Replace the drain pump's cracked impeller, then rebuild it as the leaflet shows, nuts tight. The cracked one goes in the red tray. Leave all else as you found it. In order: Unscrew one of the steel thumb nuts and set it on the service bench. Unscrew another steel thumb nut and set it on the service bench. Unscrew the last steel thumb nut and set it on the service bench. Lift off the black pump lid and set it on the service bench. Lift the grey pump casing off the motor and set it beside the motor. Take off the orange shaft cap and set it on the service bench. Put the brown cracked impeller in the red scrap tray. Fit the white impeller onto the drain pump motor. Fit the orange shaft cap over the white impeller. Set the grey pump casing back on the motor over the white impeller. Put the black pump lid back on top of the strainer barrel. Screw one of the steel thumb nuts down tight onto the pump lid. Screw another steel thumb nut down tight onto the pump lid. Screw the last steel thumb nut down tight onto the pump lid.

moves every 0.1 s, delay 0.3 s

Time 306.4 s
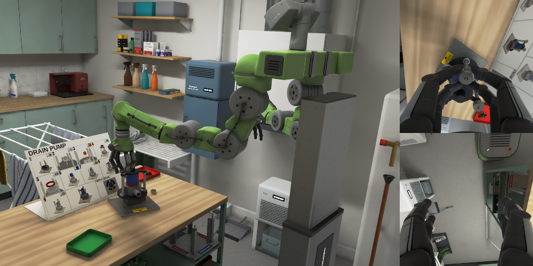C516 R577645724500600500430500428126t518426647i518574647m482574647r482426647e601600653 L423652611500600500401500515014t519515647i518485647m482484647r482515647e491601577

L501499499500448500500
L501500499500448500500
L501500499500448500500
L501499499500448500500e499502501
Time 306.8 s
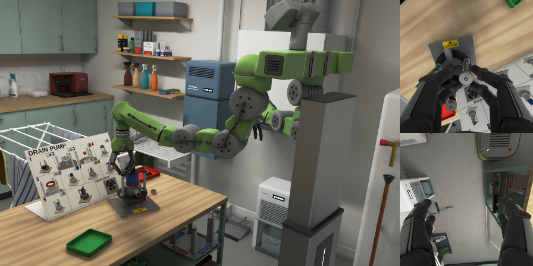C516 R577645724500600500430500428126t518426647i518574647m482574647r482426647e601600653 L423652611500600500414500449014t519515647i518485647m482484647r482515647e490605577

Re499503502 L501499500500448500500e499497501
L501500499500448500500
L501499499500448500500
L501498499500448500500
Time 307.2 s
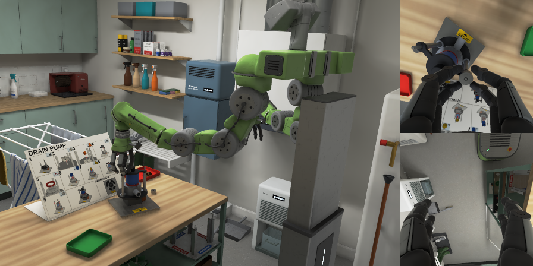C516 R577645724500600500430500428126t518426647i518574647m482574647r482426647e601600653 L423652611500600500474500403014t519515647i518485647m482484647r482515647e490606577

L501500499500447500500
L501500499500448500500
L501499499500448500500
L501499499500448501500
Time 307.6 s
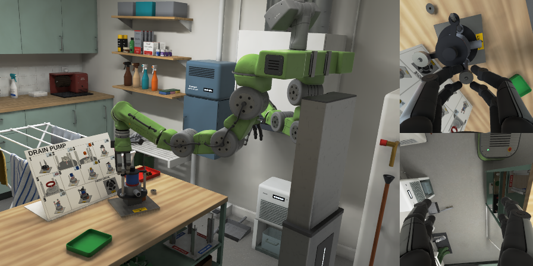C516 R577645724500600500430500428126t518426647i518574647m482574647r482426647e601601653 L423652611500600500550499413014t519515647i518485647m482484647r482515647e489609578

L501499499500448501500
L502500499501448500500
L501499499501460500500
L501499499500480500500
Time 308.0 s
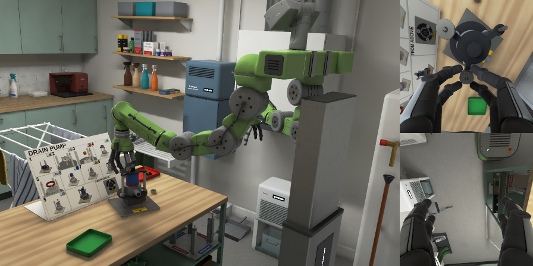C516 R577645724500600500430500428126t518426647i518574647m482574647r482426647e601601653 L423652611500600500596500474014t519515647i518485647m482484647r482515647e489613578

hold
hold
hold
hold
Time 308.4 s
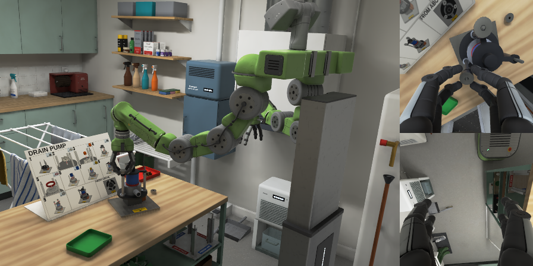C516 R577645724500600500430500428126t518426647i518574647m482574647r482426647e601601653 L423652611500600500598500521014t519515647i518485647m482484647r482515647e488614578

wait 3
L502499499500501500500t500495500i500505500m500505500r500495500
hold
L501499499500502500500t500495500i500505500m500505500r500495500
Lt500495500m500505500r500495500
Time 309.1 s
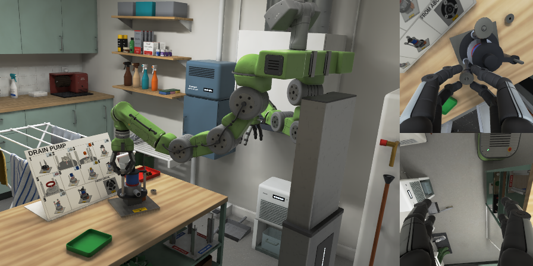C516 R577645724500600500430500428126t518426647i518574647m482574647r482426647e601601653 L423652611500600500598500520012t519514647i518486647m482485647r482514647e488614578

L501499499500502500500t500495500i500500499m500505500r500495500
L501499499500505500500t500500499m500505500r500494500
L501499499500524500500t500497498i500505498m500503498r500496498
L501499499500544500500t500493497i500512496m500508496r500492496
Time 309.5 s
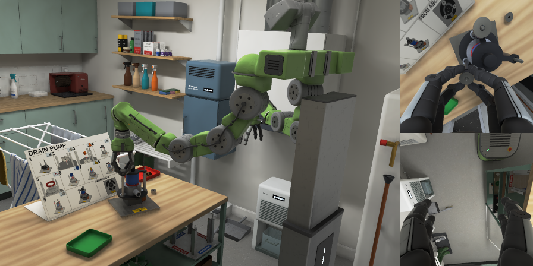C516 R577645724500600500430500428126t518426647i518574647m482574647r482426647e601601653 L423652611500600500599500516003t519508647i518489647m482491647r482508647e488614578

L501499499500554500500t500491496i500515494m500512493r500488493
L501499499500556500500t500492496i500513494m500512494r500487493
L501499499500556500500t499491496i500514494m500513494r500486493
L502499500501556500500i500515493m500514493r500485493
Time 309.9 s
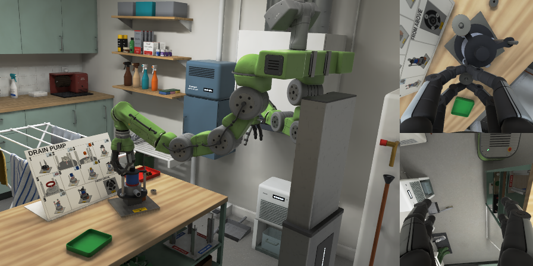C516 R577645724500600500430500428126t518426647i518574647m482574647r482426647e601601653 L423652611500600500589500453000t519505645i518493645m482494645r482506646e489612578

L502499499501556500500
L501498499500555500500t500494497
L501498499500555500500i500513494m500512494
L502498499500556500500
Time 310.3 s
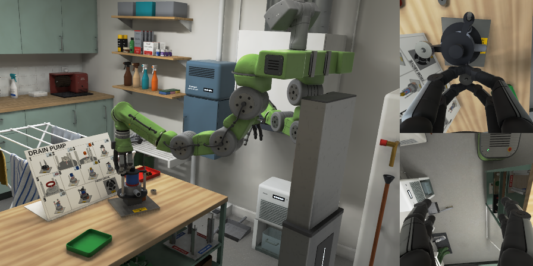C516 R577645724500600500430500428126t518426647i518574647m482574647r482426647e601601653 L423652611500600500535500406000t519502644i518496645m482497644r482504645e490610577

L502498499500556500500
L502498499500556500500
L502498499500556501500
L502498499500556501500
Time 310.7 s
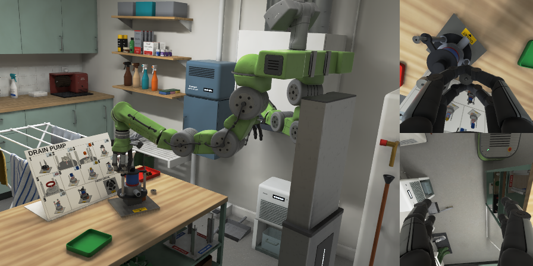C516 R577645724500600500430500428126t518426647i518574647m482574647r482426647e601601653 L423652611501600500454500411000t519502644i518495645m482498644r482504645e490607577

L502498499500556500500t499493497
L501498499500556500500
L501498499501556500500r500486493
L501498499501556500500t499493496i500514493m500512494
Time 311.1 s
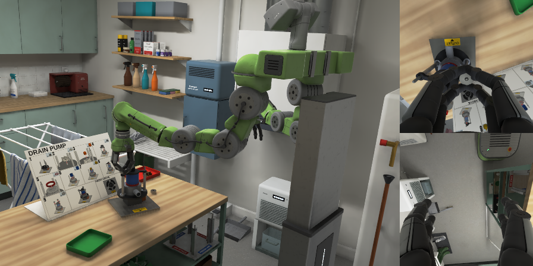C516 R577645724500600500430500428126t518426647i518574647m482574647r482426647e601601653 L423652611500600500403500475000t520502645i518496645m482498644r482504646e491603577

L501499499500555500500
L501499499500555501500r500485492
Re499501501 L501498499500556500500e501487500
L501498499500556500500t499493497
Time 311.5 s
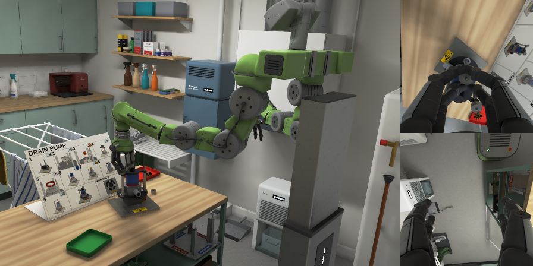C516 R577645724500600500430500428126t518426647i518574647m482574647r482426647e601601653 L423652611500600500416500555000t519502644i518495645m482498644r482505646e491600577

L501499500501556500500
L501498499501556500500e499497500
L501498499500556500500e499502501
L501499499500556500500t499493496
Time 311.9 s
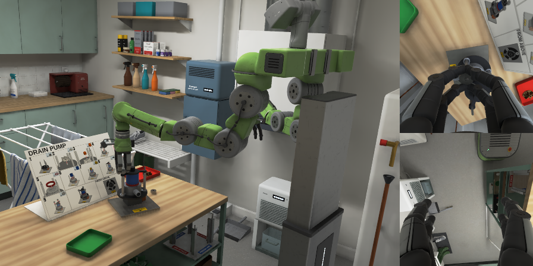C516 R577645724500600500430500428126t518426647i518574647m482574647r482426647e601601653 L423652611500600500484500599000t519501645i518495646m482498644r482504646e492595576

L501499500500556500500e499497501
L501498499500552500500
Re499499501 L501498499500533500500e499500501
hold
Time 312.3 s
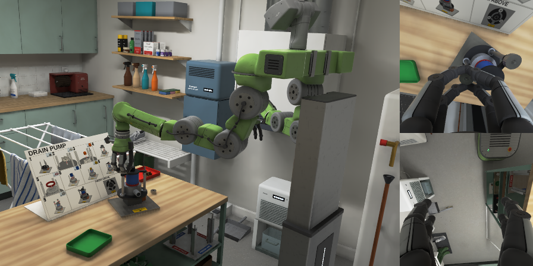C516 R577645724500600500430500428126t518426647i518574647m482574647r482426647e601601653 L423652611500600500563500578000t519501644i518495646m482498644r482505646e492595576

hold
Lt499496498i500510495m500507497r500489495
hold
Lt499495498
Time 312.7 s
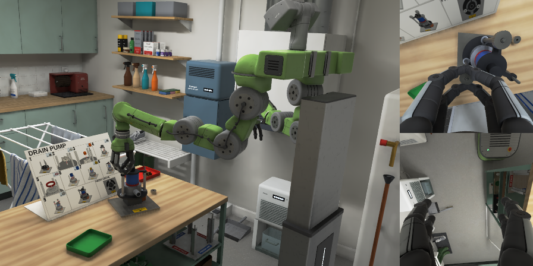C516 R577645724500600500430500428126t518426647i518574647m482574647r482426647e601601653 L423652611500600500582500557000t519502644i518496646m482498644r482505646e492595576

L502498500
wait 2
L501497499501501500500t499496498r500490495
L501497499500498500500t499500499i500505497m500503498r500495497
L501497500500480500500t499508501i500497500m500494501r500504500
L502497500500460500500t499513502i500490501m500488502r500510501
L501497499500449500500t499512502i500489502m500488502r500511501
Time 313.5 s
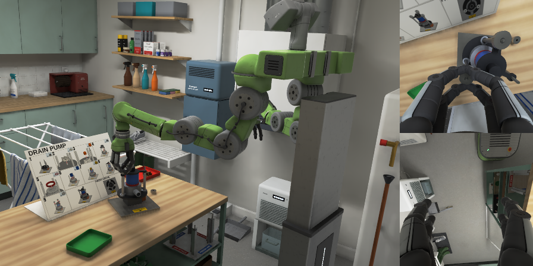C516 R577645724500600500430500428126t518426647i518574647m482574647r482426647e601601653 L423652611500600500582500558000t519502645i518495645m482498645r482504646e492595576

L501499499500447500500t499508501i500490501m500490501r500510501
L501500499500448500500t500502500i500494501m500496500
L501500499500448500500i500499500m500499500r500501500
L501500499500448500500m500501500
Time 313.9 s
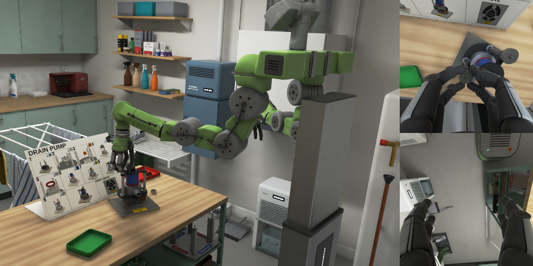C516 R577645724500600500430500428126t518426647i518574647m482574647r482426647e601601653 L423651611500600500537500593011t518514647i518487646m482487647r482513646e491598577

L501500499500447500500
L501499499500447500500r500499500
L501499499500448500500
L501499499500448500500
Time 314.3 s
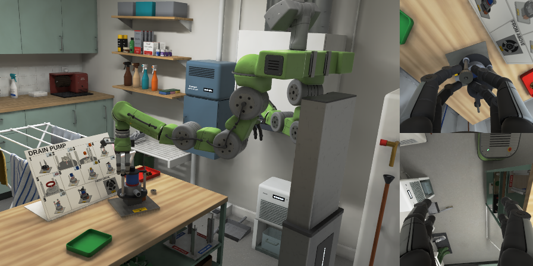C516 R577645724500600500430500428126t518426647i518574647m482574647r482426647e601601653 L423652611500600500461500592015t518515647i518484647m482484647r482516647e491602577

L501499499500448500500
L501499500500448500500
L501500499500448500500
L501500499500448499500
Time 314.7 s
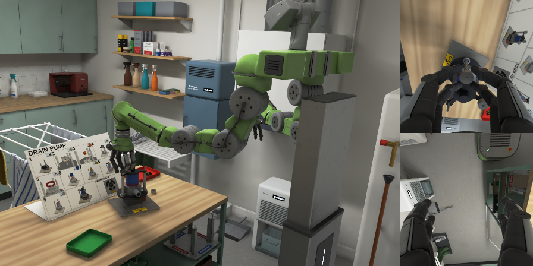C516 R577645724500600500430500428126t518426647i518574647m482574647r482426647e601601653 L423652611500600500407500537015t519515647i518485647m482485647r482515647e490606577

L501499499500448499500
L501499499500448500500
L501499499500448500500
L501499499500448500500
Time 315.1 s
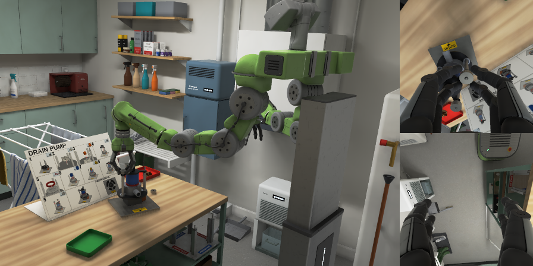C516 R577645724500600500430500428126t518426647i518574647m482574647r482426647e601601653 L423652611500600500412500452015t519515647i518485647m482485647r482515647e490609577

L501499500500448500500
L501499500500448500500
L501499499500448500500
L501499499500448500500
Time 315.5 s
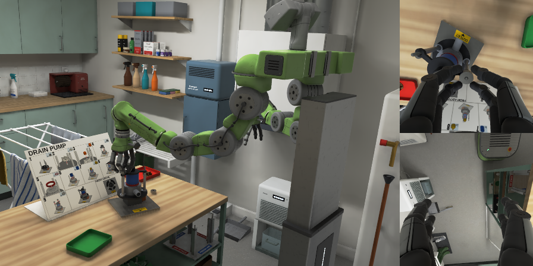C516 R577645724500600500430500428126t518426647i518574647m482574647r482426647e601601653 L423652611500600500471500404015t519515647i518485647m482485647r482515647e489612578

L502500499500448500500
L501499499500448500500
L501499499500448500500e498499500
L501499499500448500500
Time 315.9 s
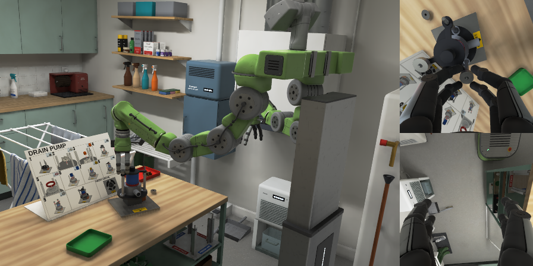C516 R577645724500600500430500428126t518426647i518574647m482574647r482426647e601601653 L423652611500600500538500408015t519515647i518485647m482485647r482515647e488615578

L502500499500448500500e499500500
L501500499500448500500
L501499499500452500500
L501499499500470501500
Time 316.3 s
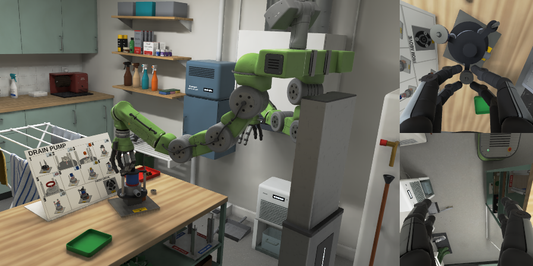C516 R577645724500600500430500428126t518426647i518574647m482574647r482426647e601600653 L423652611500600500592500461015t519515647i518485647m482485647r482515647e488615578

L501499499500489501500
hold
L502498499501500500500
hold
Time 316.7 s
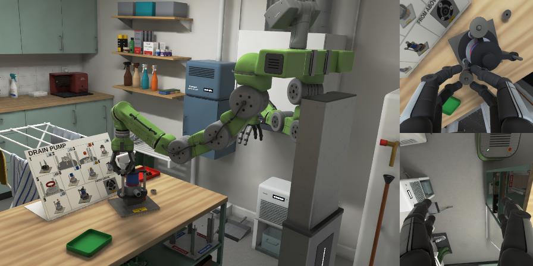C516 R577645724500600500430500428126t518426647i518574647m482574647r482426647e601600653 L423652611500600499599500516015t519515647i518485647m482485647r482515647e488616579

L501499498
Lt500497500i500503500m500503500r500497500
L501499499500501500500t500495500i500505500m500506500r500495500
Lt500495500i500505500r500495500
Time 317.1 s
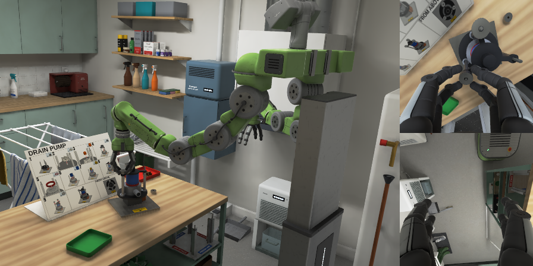C516 R577645724500600500430500428126t518426647i518574647m482574647r482426647e601600653 L423652611500600500599500516015t519515647i518485647m482485647r482515647e488616578

L502499499500502500500t500495500i500505500m500506500r500495500
Lt500495500i500505500m500506500r500495500
L501499499500502500500t500495500i500505500m500506500r500494500
L501499499500505500500t500499500i500502499m500503499r500498499
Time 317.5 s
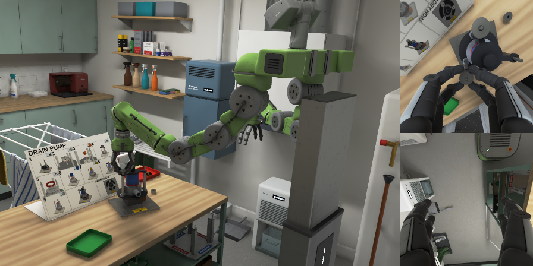C516 R577645724500600500430500428126t518426647i518574647m482574647r482426647e601600653 L423652611500600500599500515005t519510647i518489647m482490647r482511647e488616578

L501499499500524500500t500496497i500507496m500508495r500493496
L501499499500544500500t500490495i500515493m500516492r500485493
L502499499500553500500t500487495i500518492m500519491r500482492
L502498500500555500500m500515493
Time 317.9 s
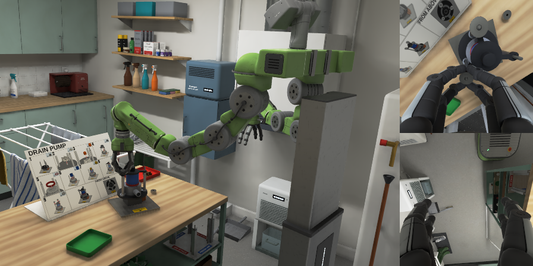C516 R577645724500600500430500428126t518426647i518574647m482574647r482426647e601600653 L423652611500600500600500507000t519507647i518492647m482493647r482508647e488616578

L502498500500555500500t499492496
L502498499500555500500t499493496i500516492m500514493r500484492
L502499499500555500500t499492496
L502499499500555500500r500484492
